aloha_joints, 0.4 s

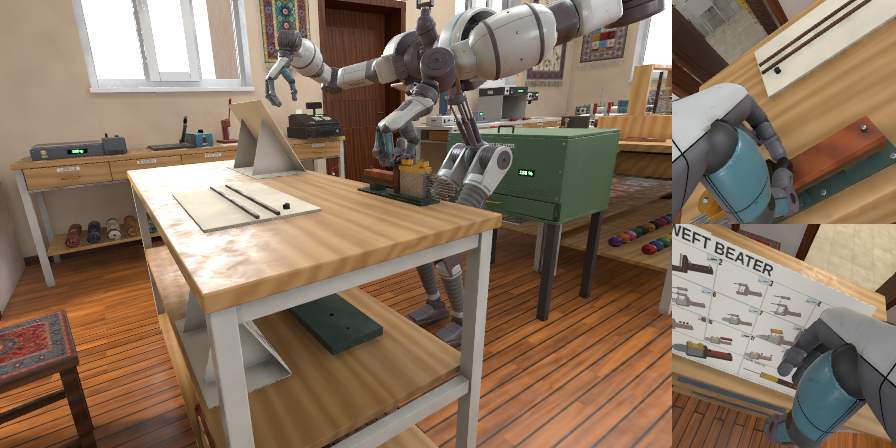R joints 96 75 -51 122 -95 87 -132, 597 -335 1094, -26 16 -95, 96 0 -27, 50, tips 21 23 153, 30 93 155, 6 93 155. L joints 42 95 -32 125 52 -48 56, 581 476 895, -1 0 -100, -99 -11 1, 3, tips 24 -41 133, 27 -73 135, 9 -55 83. Torso joints 427. Camera 1109 1272 1034, -39 -88 -29, -91 42 -4
[0.734, 1.655, -0.562, 2.178, 0.915, -0.831, 0.985, 0.02, 0.024, -0.041, 0.133, 0.027, -0.073, 0.135, 0.009, -0.055, 0.083, 1.683, 1.305, -0.892, 2.123, -1.664, 1.523, -2.299, 0.42, 0.021, 0.023, 0.153, 0.030, 0.093, 0.155, 0.006, 0.093, 0.155, 0.427]

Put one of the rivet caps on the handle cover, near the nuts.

[0.730, 1.642, -0.566, 2.174, 0.883, -0.835, 1.005, 0.00, 0.025, -0.044, 0.132, 0.028, -0.070, 0.134, 0.009, -0.055, 0.083, 1.682, 1.306, -0.892, 2.123, -1.664, 1.522, -2.299, 0.43, 0.021, 0.022, 0.153, 0.030, 0.094, 0.155, 0.006, 0.093, 0.155, 0.427]
